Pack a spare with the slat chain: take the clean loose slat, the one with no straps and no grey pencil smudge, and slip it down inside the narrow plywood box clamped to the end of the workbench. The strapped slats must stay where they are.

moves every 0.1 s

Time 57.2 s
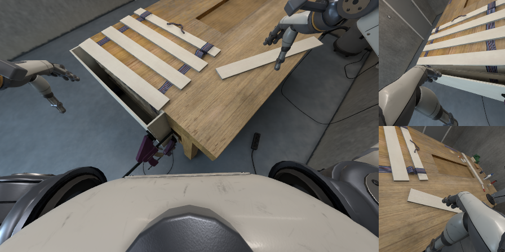C568 R570576346500600499497501600096t515488623i521606624m504606625r487607622l472604602e608548268 L406581310500600501503501400096t515512623i521394624m504394625r487393622l472396602e395576236

hold
Rm500498500
Ri498500500m500481499r500489501l500498501
Ri496500500m500456485r500458494l502476507
Ri495500500m502445462r502437467l506446496
Rm502460457r503451448l507440468
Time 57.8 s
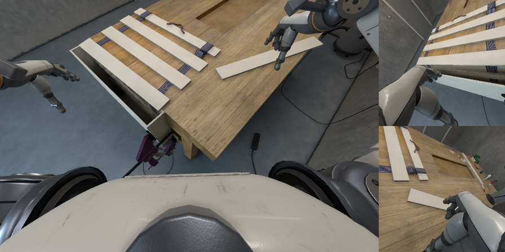C568 R570576346500600499497501600076t515488623i517605624m505552598r489549601l476561605e608548268 L406581310500600501503501400096t515512623i521394624m504394625r487393622l472396602e395576236

Ri498500500m502484470l505463455
Rm501496488l501490465
Rm500499494l500500486
Rm500500495r500500495l500501494 Lt500499500i500501500m500501500r500501500l500501500
R499503503500499499500 L501501502501501500500t500489501i500512501m500512500r500512500l500509505
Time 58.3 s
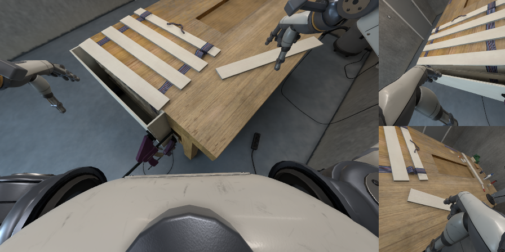C568 R570576346500600499497501600072t515488623i515605624m506544575r490540568l478539561e608548268 L406581310500600501503501400096t515511623i521396625m504395625r487394622l472397603e395576236

R498507509501498497500r500500498 L503502505502503499500t500488501i500514501r500512500l500508504
R497515518501496494500r500500499 L505504510504505497500t500486501i500513500m500512500r500512500
R495523527502493491500 L508506515506508495500t500487500i500512500m500512500r500512500l501511503
R494528534503492489500 L511507518508510495500t500488500i500512500m500512500r500512500l500513502
R493531537503491487500 L512507519509511495500t500488500i500512500m500512500r500512500l500512501
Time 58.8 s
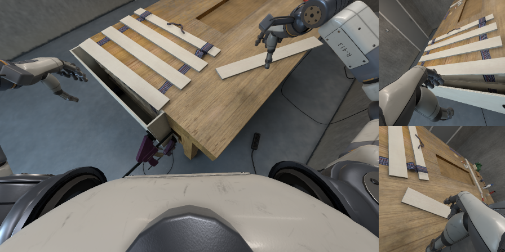C568 R568587359515599503486499599072t515488623i515606624m506544574r490540566l479539560e603552277 L410583318508599511490512401057t515489624i521419625m504416625r488416622l473417610e397580237

R493532538504491487500 L513508519509511494500t500489500i500506500m500512500r500512500l500507499
R493532537504491487500 L514508518509511494500t500492500i500505500m500505500r500505500l500501499
R494533538504491487500 L516508517509511494500t500498500i500504500m500505500r500505500l500503500
R494532537504491487500e475507523 L516507516509511494500t500502500i500501500m500501500
R493534535504491488500e475500522 L517507514509511494500t500492498i500505499m500504499r500502500
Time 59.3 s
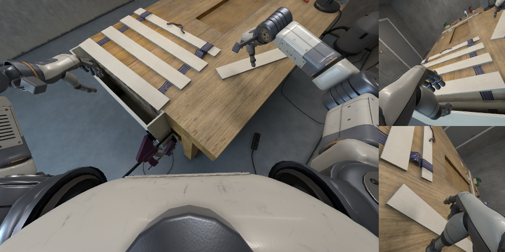C568 R565605379537592513469499595072t515488623i515606624m506544574r490540566l479539560e590558290 L419587328522595524472530409042t515482624i521426625m504426625r488426622l473423610e402586240

R494537533503491489500e473499521 L519507514509511494500t500498500i500501500m500501500
R496538524503494491500e475500518 L519507512509511495500t501490498i500505499m500503499
R498537514502497495500e480502513 L517506509508510495500t500502501i500499501m500500501
R499530507502498498500e487503507 L514504506506507496500m500499500
R500520503e493503503 L509503504503504497500
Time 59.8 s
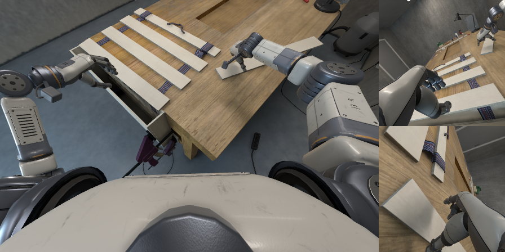C568 R564623389546587519461500592072t515488623i515606624m506544574r490540566l479539560e578559299 L428590333535588532460544420036t515478624i521427626m504427625r488426622l473424610e408592243

R500511501 L505502502502502499500t500502500i500499500
hold
hold
R501500499
hold
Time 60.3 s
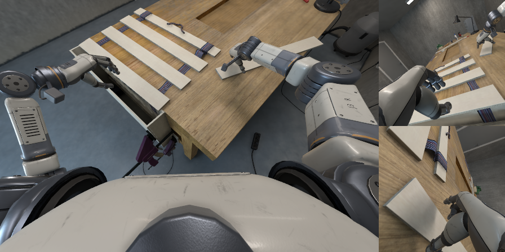C568 R564625389546587520461500592072t515488623i515606624m506544574r490540566l479539560e577559299 L429590334535588532460545420038t515479624i521427626m504426625r488426622l473424610e408592243

Rt500501500i500499500
R500504500t500505501i500496501
R500511500t500505501i500494501e495500503
R500514500t500508501i500491501e494500503
R501512501t500507501i500492501
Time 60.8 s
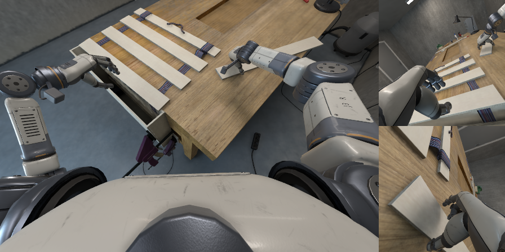C568 R564629389546587520461500592059t515496624i515596625m506544574r490540566l479539560e576559300 L429590334535588532460545420038t515479624i521427626m504426625r488426622l473424610e408592243

R500510500t500506500i500494500
R500506500t500504500i500495500
Rt500504500i500495500
R500501500t500505500i499500500
Rt501506501i500494501
Rt501515501i501484501m500500497r500500497l500500498
Rt502524500i502475499l501500497
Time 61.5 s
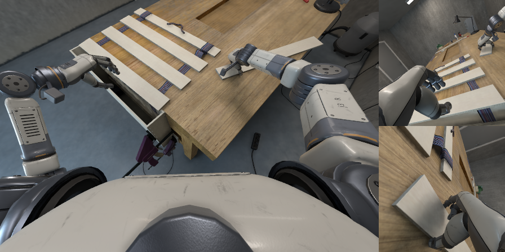C568 R564631389546587519461500592052t514500624i515590626m506544572r490540565l478539558e574561300 L429590334535588532460545420038t515479624i521427626m504426625r488426622l473424610e408592243

Rt502525500i502475499m500500497r500500497
Rt502526500m500500497r500500497l501501497
Rm500500497r500500497
Rm500500497r500500497l500500498
Rt502525499m500500497r500500497l500500498
hold
R498498499m500500497r500501498l500501498
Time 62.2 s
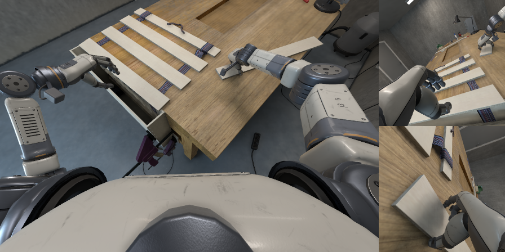C568 R564631389546587519461500592051t515501624i515590626m506544566r491540559l479540553e575561300 L429590334535588532460545420038t515479624i521427626m504426625r488426622l473424610e408592243

R495492498499500501500
R485487493498500504500
R472484487497500507500m500501498r499501498l500501499
R463487482496499509500
R459491480496499510500
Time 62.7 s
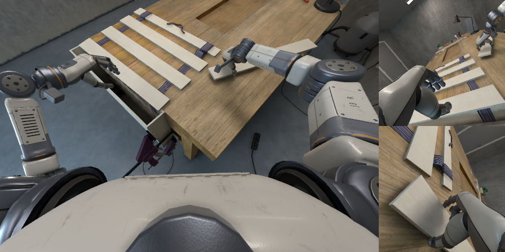C568 R551625382536592515460500592051t515501625i516590626m506545563r490541556l478542552e578557299 L429590334535588532460545420038t515479624i521427626m504426625r488426622l473424610e408592243

R457494479495500510500r500502499
R458495479495500510500
R457495479495499511500
R459496479495499511500 L500500500
R457496479495500511500
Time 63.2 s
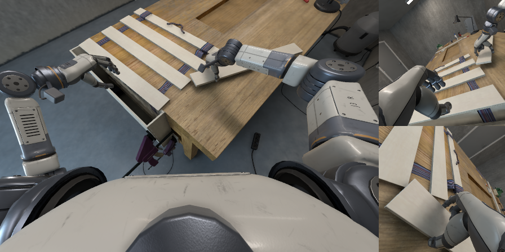C568 R527624370516598507460500592051t515501625i516590626m506545563r490543556l478542551e577557299 L429590334535588532460545420038t515479624i521427626m504426625r488426622l473424610e408592243

R459496480495500510500
R461496481496499510500
R464496483496499509500
R474497487497500507500
R482498491498500505500
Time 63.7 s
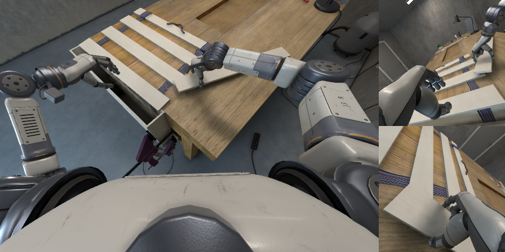C568 R508622361501600500460500591051t515501625i516590626m506545563r490543556l478542551e573559301 L429590334535588532460545420038t515479624i521427626m504426625r488426622l473424610e408592243

R492499496
hold
hold
R500499500
R500498500 L500498500
R500494500e500496500 L500495500e500495500
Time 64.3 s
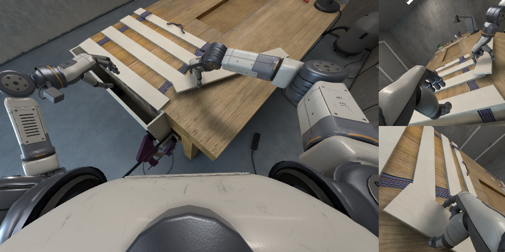C568 R507622360500600500460500591051t515501625i516590626m506545563r490543556l478542551e573560301 L429590334535588532460545420038t515479624i521427626m504426625r488426622l473424610e408592243

R500489500e500490500 L500491500e500490500
R500485500e500485500 L500486500e501485500
R500481500e500481500 L500482500e500481500
R500478500e501479500 L500478500e499479500
R500474500e501477500 L500475499e498478501
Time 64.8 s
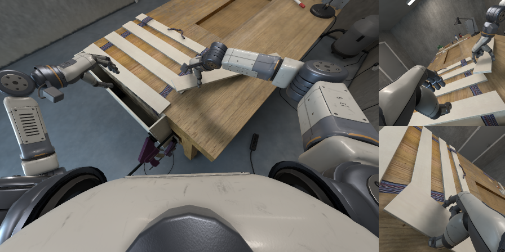C568 R507621360500600500460500591051t515501625i516590626m506545563r490543556l478542551e573561301 L429589334535588532460545420038t515479624i521427626m504426625r488426622l473424610e408593244

R500473500e501477500 L500475499e499478502
R500477499e501479500 L500478500e500479501
R500480499e500479500 L500480500e500479500
R500480500e500479500 L500480500e500479500
R500478500e500479500 L500479500e500479500
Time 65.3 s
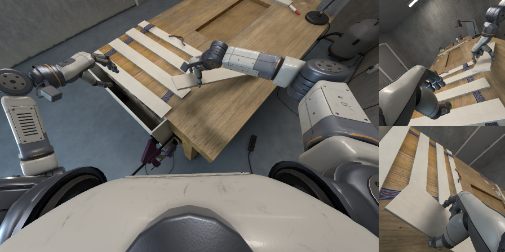C568 R507620361500600500460500591051t515501625i516590626m506545563r490543556l478542551e573560301 L429589334535588532460545420038t515479624i521427626m504426625r488426622l473424610e408593244

R500477500e500479500 L500479500e500479501
R500479500e500479500 L499480500e500479500
R500479500e500479500 L499480500e500480500
R499479500e500480500 L500480500e500480500
R499478500e500479500 L500479499e500480500
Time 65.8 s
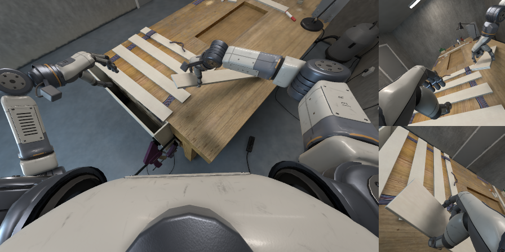C568 R507620361500600500460500591051t515501625i516590626m506545563r490543556l478542551e573560301 L429589334535588532460545420038t515479624i521427626m504426625r488426622l473424610e408593244

R500479499e500479500 L500480499e500480500
R500480499e500480500 L500481500e500480500
R500479500e500480500 L500480500e500480500
R500479500e500480500 L500480500e500480500
R500478500e500479500 L500479500e500479500
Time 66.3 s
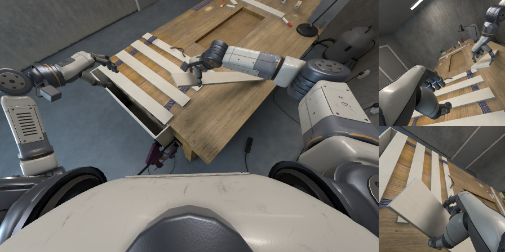C568 R507620360500600500459500591051t515501625i516590626m506545563r490543556l478542551e573560301 L429588334535588532460545420038t515479624i521427626m504426625r488426622l473424610e408593244

R500480500e500479500 L500480500e500480500
R500480500e500480500 L500480499e500480500
R499478500e500479500 L500480499e500480500
R499479499e500480500 L500481500e501480500
R500479499e500480500 L500480500e500480500
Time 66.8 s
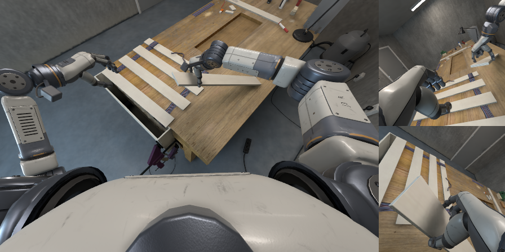C568 R507621360500600500460500591051t515501625i516590626m506545563r490543556l478542551e573560301 L429589334535588532460545420038t515479624i521427626m504426625r488426622l473424610e408593244

R500479500e500479500 L500480500e500480500
R500482500e499481500 L500483500e501481499
R500486500e499484500 L500487500e503483498
R500492500e499490500 L500493499e502490499
hold
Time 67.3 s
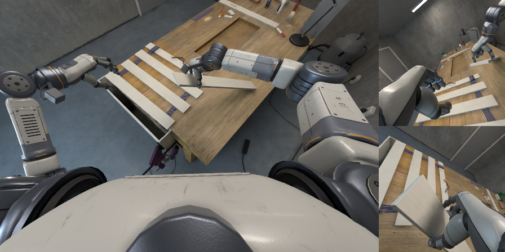C568 R507623360500600500459500591051t515501625i516590626m506545563r490543556l478542551e573560301 L429591334535588532460545420038t515479624i521427626m504426625r488426622l473424610e408593243

hold
R500498500
hold
hold
R501498500499500502500 L503500502501502499500
R501498500498500504500 L508502504503504497500
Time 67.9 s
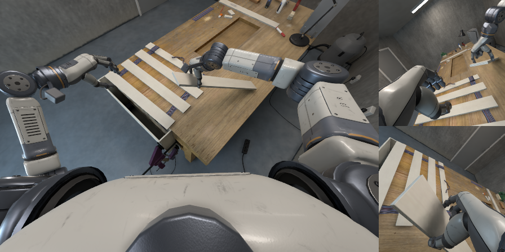C568 R507622360498600499459500591051t515501625i516590626m506545563r490543556l478542551e573560301 L430591334537587532459547422038t515479624i521427626m504426625r488426622l473424610e409593244

R502499501497500507500 L515504508506508496500
R502500501496500510500 L521507511509511495500
R502500501495500511500 L524507513510512494500
R502499501495500512500 L525508513510513493500
R502499501495500511500 L525508513510513493500
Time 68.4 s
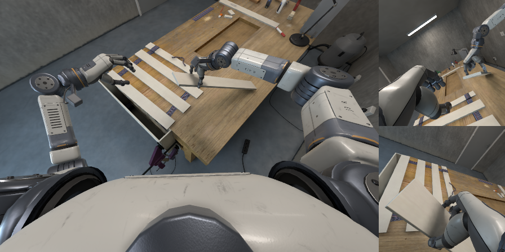C568 R507622361479597491460500591051t515501625i516590626m506545563r490543556l478542551e577562298 L443594341553576536450563441038t515479624i521427626m504426625r488426622l473424610e416597250

R502499501496500509500 L525508513511513493500
R502499501497500507500 L525508513511513494500
R501499500498500504500 L525508514510513494500
R500499500 L525509514510513493500
R500499500500500501500 L525509514510513493500
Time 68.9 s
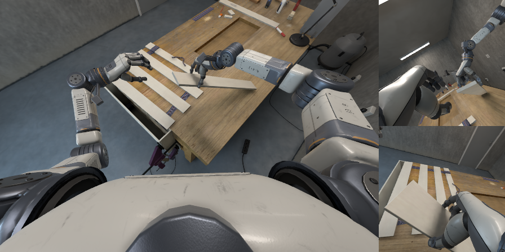C568 R507622361471595487459500591051t515501625i516590626m506545563r490543556l478542551e578563297 L457598348571561534448579468038t515479624i521427626m504426625r488426622l473424610e425599263

L527509513510513494500
L529510511510512494500
L532512504508509495500
L532512497505506497500
L525509494503504498500
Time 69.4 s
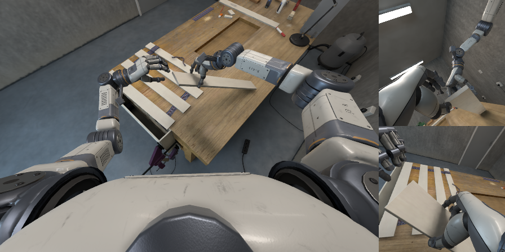C568 R507622361470595487459500591051t515501625i516590626m506545563r490543556l478542551e578563297 L474604351582550528451587489038t515479624i521427626m504426625r488426622l473424610e435597274

L514506494
L506503497
hold
hold
hold
L503502501t500495500i500506500m500504500r500505500l500503500
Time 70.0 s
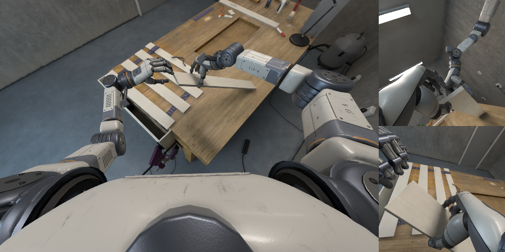C568 R507622361470595487459500591051t515501625i516590626m506545563r490543556l478542551e578563297 L477605350582549528451587490038t515479624i521427626m504426625r488426622l473424610e437598273

L508504503500499500500
L515508506i500506500m500504500r500505500l500503500
L520511509500499500500t500496500i500506500m500504500r500505500l500504500
L522511510500499500500t500496500i500506500m500504500r500505500l500504500
L520511508501499500500t500496500i500506499m500504500r500505500l500505500
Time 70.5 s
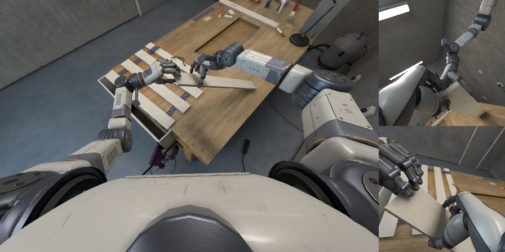C568 R507622361470595487459500591051t515501625i516590626m506545563r490543556l478542551e578563297 L486610354582549530452587489022t515472624i521437626m504433625r488435622l473430610e442597276

L514508506501499500500t500496500i500507499m500504500r500505500l500505500
L508505504500499500500t500496500m500504500r500505500l500506500
L504502502t500496500i500504500m500504500r500505500l500506500
R500500500 L501500500t500501500i500504500m500504500r500505500l500506500
Li500502500m500505500r500506500l500506500
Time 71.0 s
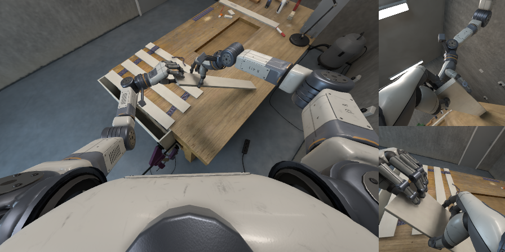C568 R507622361470595487459500591051t515501624i516590626m506545563r490543556l478542551e578563297 L489612355582549531452587489013t515470625i521444625m504440625r488443622l472439610e445597278

Li500499500m500505500r500506500l500506500
Lm500505500r500505500l500506500
Li500498500m500505500l500505499
Lm500505500
Lt500497500i500501500m500499500
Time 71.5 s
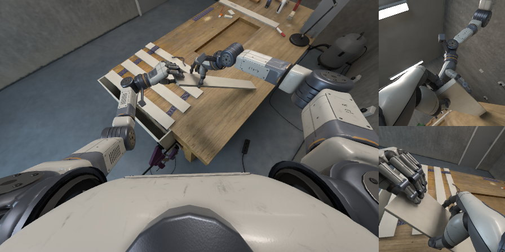C568 R507622361470595487459500591051t515501625i516590626m506545563r490543556l478542551e578563297 L489612355582549531452587489012t515471625i521442625m504447626r487448622l472447609e445597278

Lt500488498i500505499m500501499
Lt501480494i499509497m500503498
Lt502476491i499511496m500505497r501503498
Lt502478492m500506497r501505498
Rt501519500i500482499 Lt502478492i500512496m501508497l500502500
Rt500506500i500494500
Rt500499500i500501500 Lm501507497
R500500500t500497500i500503500 Lt502477491
Rt500495500i500505500
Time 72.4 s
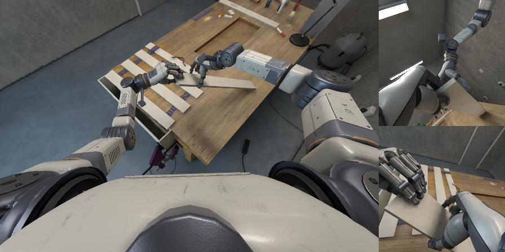C568 R507622361470594487459500591055t515498624i516592626m506545563r490543556l478542551e578563297 L489612355582549531452587489007t516468624i522446625m505447625r488449622l472449609e445597278

Rt500488498i500514498m500499505r500498504l500499502
Rt500490498i500512498m500499506r500499504l501498505
Rt500494499m500500506r500498507
Rm500500506l500499502
Rm500500505r500501503l500500502
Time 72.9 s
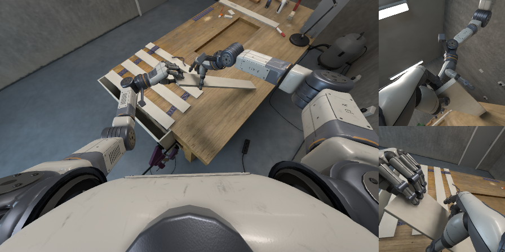C568 R507622361470594487459500591073t515487623i515606624m506544570r490540563l479539556e578563297 L489612355582549531452587489007t516468624i522446625m505447625r488449622l472449609e445597278

Rr500500502
Rm500500502r500500502
Rl500500502
Rr500500501
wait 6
R501499500
R503495501
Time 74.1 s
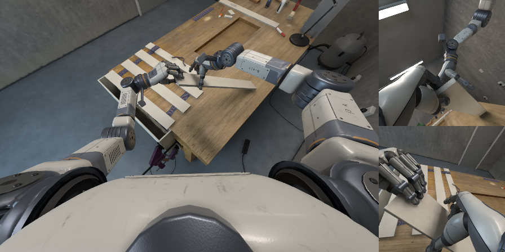C568 R508622361470594487459500591072t515487623i515606624m506544574r490541566l478540559e578563297 L489612355582549531452587489007t516468624i522446625m505447625r488449622l472449609e445597278

R507488502
R514478500
R521471495
R525476483
R526486471
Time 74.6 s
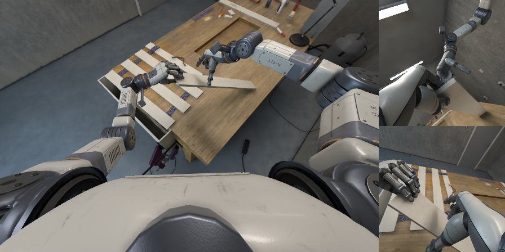C568 R517610356470595487460500592072t515487623i515606624m506544574r490541566l478540559e587558293 L489612355582549530452587489007t516468624i522446625m505447625r488449622l472449609e445597278

R526492464
R527495461 L500499500
R526495461 L501495498499499501500
R526495462 L501488495499499503500
R523495466 L502477490498498505500e488510481
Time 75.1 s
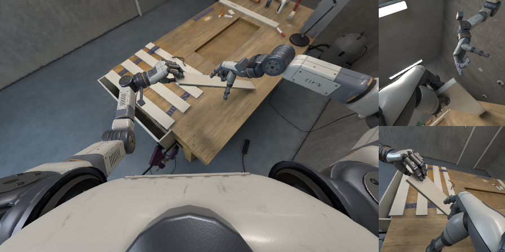C568 R532607336470594487460500592072t515487623i515606624m506544574r490541566l478540559e604553275 L489608354580552531449585487007t516468624i522446625m505447625r488449622l472449609e444598275

R519496471 L502466486496497507500e478509477
R513497479 L504457481495496508500e475505479
R508499487 L504451480496496508500e472499486
R504500494 L505449479495496508500e471493494
L504449479494496509500
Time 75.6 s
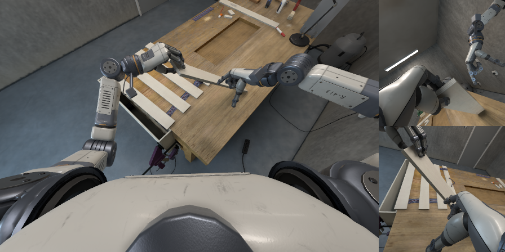C568 R537606327470594487460500591072t515487623i515606624m506544574r490541566l478540559e609550264 L491585344568567531438574476007t516468624i522446625m505447625r488449622l472449609e431599267

L504448479494496509500
L503450479494495509500
L503449479493495510500
L503451479492495511500i498512495
L502451479491494511500
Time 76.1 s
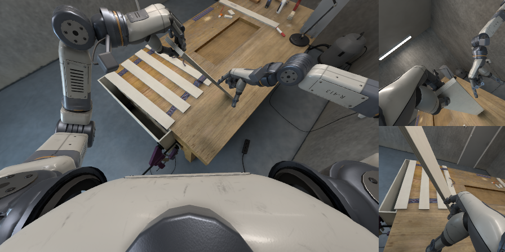C568 R537606327470594487460500591072t515487623i515606624m506544574r490541566l478540559e609550264 L493558332550582528427557462007t516468624i521446625m505447625r488449622l472449609e420586278

L501454480491494511500e500457537
L500457480491494511500
L499461481491494510500
L498465483491494510500
L499468484490495510500
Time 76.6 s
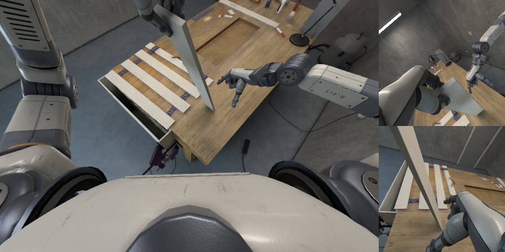C568 R537606328470594487460500591072t515487623i515606624m506544574r490541566l478540559e609550265 L492538322530594517423534446007t516468624i521445625m505447625r488450622l472449609e422561295

L504473490490495510500e509450515
L510478499491495510500e511450511
Re500500500 L521484514491495510500t500477492r500502499e516455509
L532489528492495509500e528461510
L536495535493496506500
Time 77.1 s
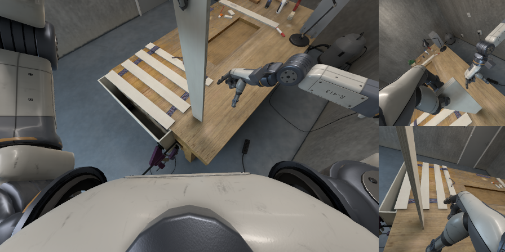C568 R537606328470594487460500591072t515487623i515606624m506544574r490541566l478540559e609550265 L502530327512599502425510435007t516468625i521445625m505448625r488451621l472449609e431536302

L535498535494497505500e535477506
L530501531496498505500e527476501
L524503526498498504500e521477498
L516504519498498502500e516487499
L510504512e511497500
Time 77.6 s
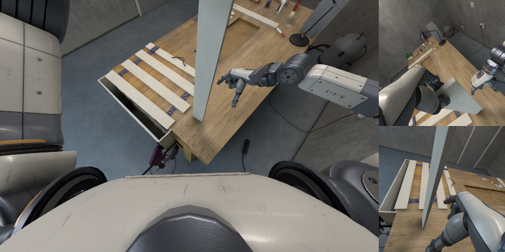C568 R537606328470594487460500591072t515487623i515606624m506544574r490541566l478540559e609550265 L514529341505600495428500431006t516468625i521445625m505448625r488451621l472449609e446523303

L505505507e505502501
Lt499477492m500505498r500501500e501503501
hold
hold
hold
hold
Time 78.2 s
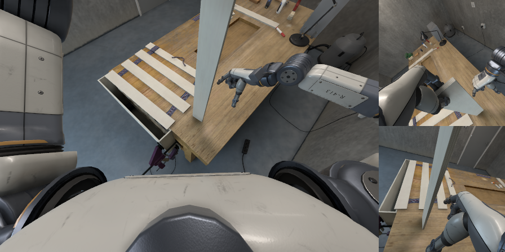C568 R537606328470594487460500591072t515487623i515606624m506544574r490541566l478540559e609550265 L515529342505600495428501431007t516468625i521445625m504447625r487450622l472449609e448522303

hold
hold
hold
hold
hold
hold
hold
hold
hold
hold
Lt498477491i499513494r501503499
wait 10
L498497500
L496490500
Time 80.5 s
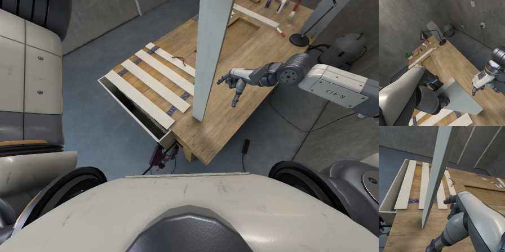C568 R537606328470594487460500591072t515487623i515606624m506544574r490541566l478540559e609550264 L514528342505600495428500431007t515468624i519445625m504447625r488450622l472449609e448522303

L493482499
L488478497500501500500
L480479494e487484492
L473480493e479487491
L465485492e475495493
